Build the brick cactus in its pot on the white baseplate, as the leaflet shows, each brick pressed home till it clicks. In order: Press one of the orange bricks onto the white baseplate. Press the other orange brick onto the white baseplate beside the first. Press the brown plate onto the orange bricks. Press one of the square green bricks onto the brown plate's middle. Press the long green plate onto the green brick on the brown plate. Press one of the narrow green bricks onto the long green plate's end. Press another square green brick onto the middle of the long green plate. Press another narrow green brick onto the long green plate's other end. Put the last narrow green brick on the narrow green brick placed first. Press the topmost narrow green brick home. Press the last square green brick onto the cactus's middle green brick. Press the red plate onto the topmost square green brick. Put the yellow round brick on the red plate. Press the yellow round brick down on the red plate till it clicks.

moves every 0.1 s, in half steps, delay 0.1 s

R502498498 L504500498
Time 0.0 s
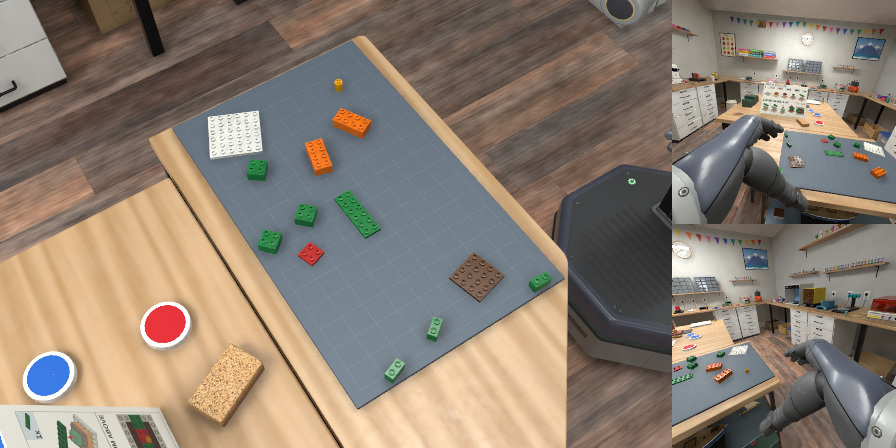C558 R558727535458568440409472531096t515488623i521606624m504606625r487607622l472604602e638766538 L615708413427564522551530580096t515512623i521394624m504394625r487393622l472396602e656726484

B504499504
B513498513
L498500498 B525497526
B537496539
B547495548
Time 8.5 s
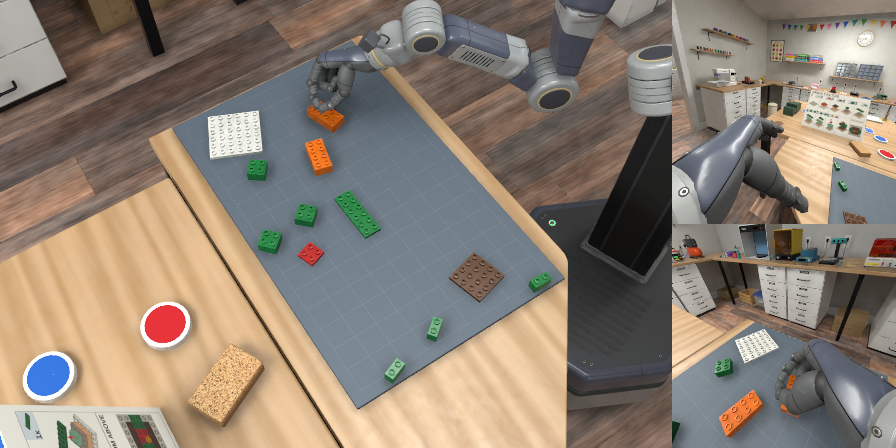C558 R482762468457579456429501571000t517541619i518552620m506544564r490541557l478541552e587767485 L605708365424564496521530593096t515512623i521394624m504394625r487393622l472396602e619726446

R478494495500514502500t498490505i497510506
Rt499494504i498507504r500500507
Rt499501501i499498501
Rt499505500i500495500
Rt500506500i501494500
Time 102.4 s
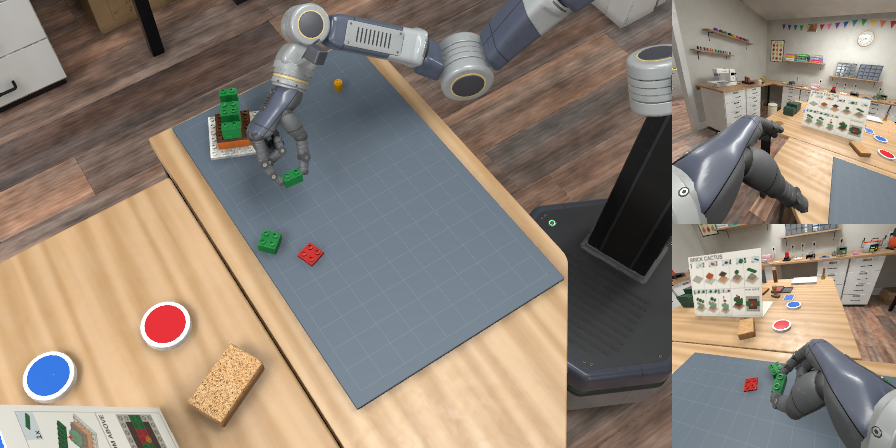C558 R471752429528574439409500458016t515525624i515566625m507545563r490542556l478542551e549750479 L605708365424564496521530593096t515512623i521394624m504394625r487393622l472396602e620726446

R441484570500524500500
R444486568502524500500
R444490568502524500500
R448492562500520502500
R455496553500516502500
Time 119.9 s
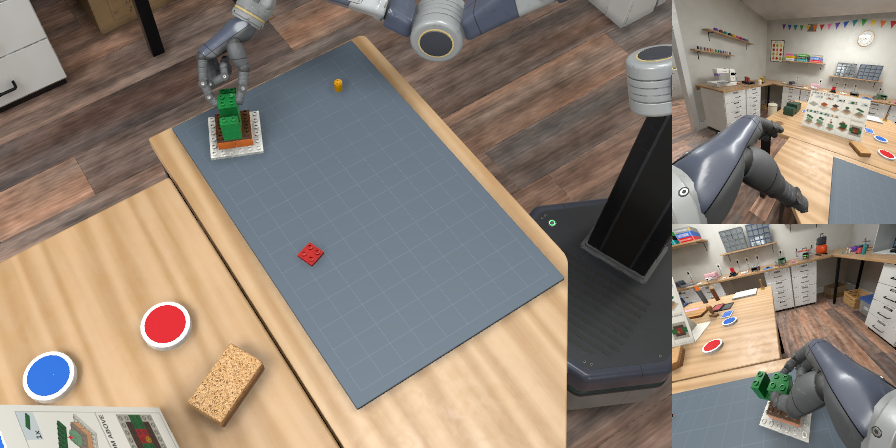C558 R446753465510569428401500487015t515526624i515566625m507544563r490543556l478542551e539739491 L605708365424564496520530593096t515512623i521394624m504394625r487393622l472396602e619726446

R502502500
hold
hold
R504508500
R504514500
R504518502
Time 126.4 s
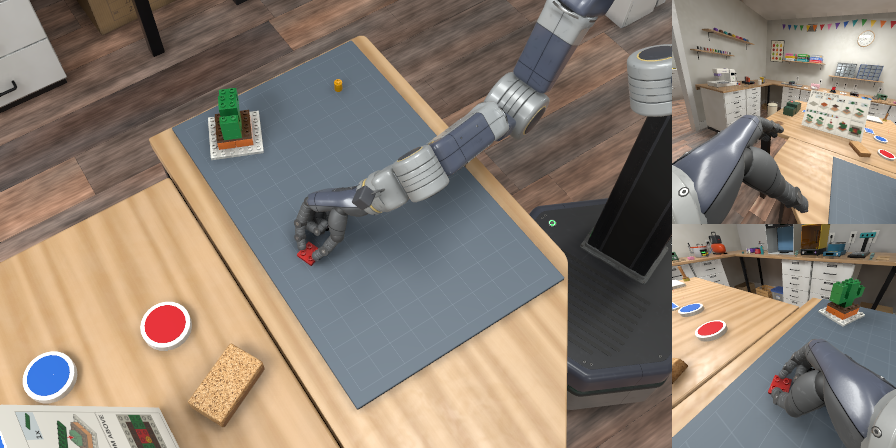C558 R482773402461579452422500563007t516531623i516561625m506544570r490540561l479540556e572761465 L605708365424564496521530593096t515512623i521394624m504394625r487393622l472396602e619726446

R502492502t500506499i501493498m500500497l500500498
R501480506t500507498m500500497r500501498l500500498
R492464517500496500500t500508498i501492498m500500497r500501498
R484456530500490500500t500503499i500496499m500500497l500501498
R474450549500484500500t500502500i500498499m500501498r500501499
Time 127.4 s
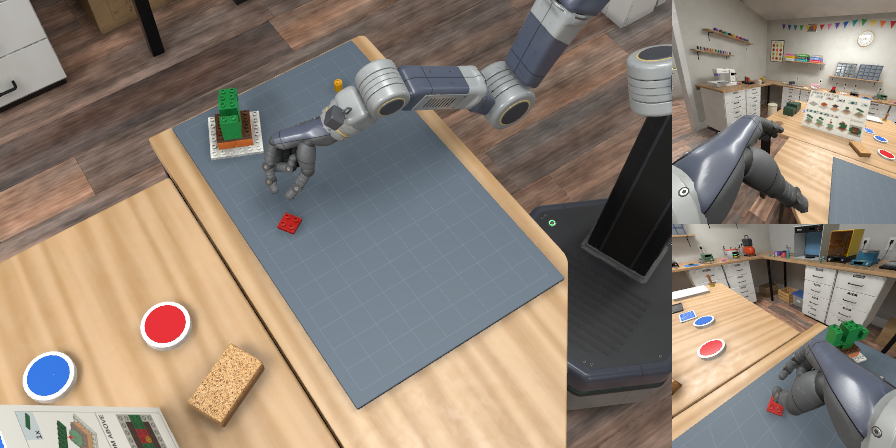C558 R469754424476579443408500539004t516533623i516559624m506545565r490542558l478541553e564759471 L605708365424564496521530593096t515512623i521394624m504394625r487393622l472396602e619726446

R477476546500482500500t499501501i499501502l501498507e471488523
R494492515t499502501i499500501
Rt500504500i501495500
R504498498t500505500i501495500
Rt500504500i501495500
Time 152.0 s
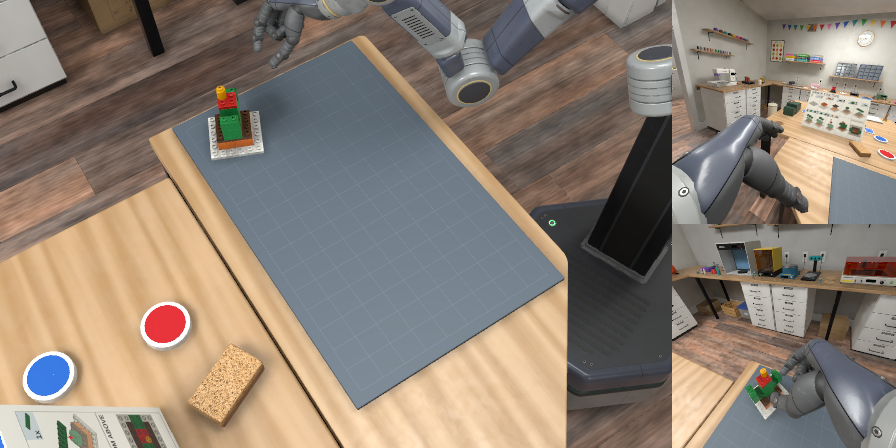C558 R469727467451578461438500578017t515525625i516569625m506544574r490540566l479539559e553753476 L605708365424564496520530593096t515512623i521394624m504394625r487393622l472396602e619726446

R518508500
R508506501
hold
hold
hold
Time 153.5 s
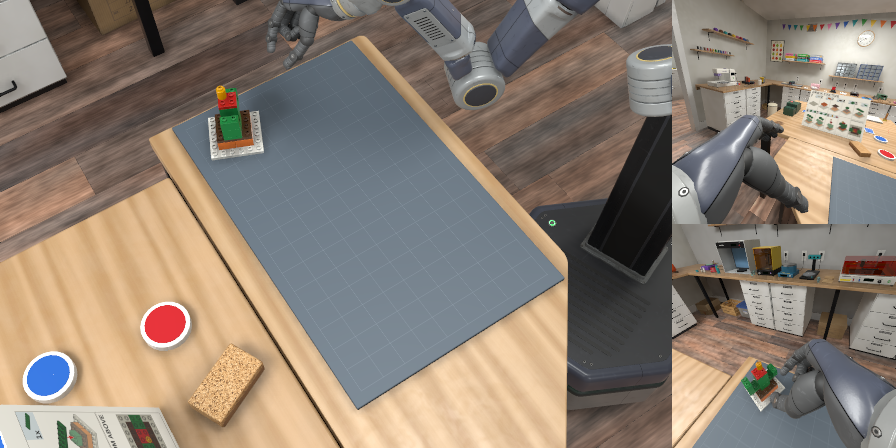C558 R472728468452579461438500578017t515524625i516569625m506544574r490540566l479539559e554754476 L605708365424564496521530593096t515512623i521394624m504394625r487393622l472396602e619726446

done
